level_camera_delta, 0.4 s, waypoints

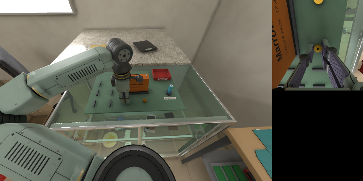R -55 397 320, 0 100 0, 5 0 -100, 18. Base. Head -3 47. Camera 433, 0 73 69, 100 0 0

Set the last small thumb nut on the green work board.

R500508500500500500515 E500499
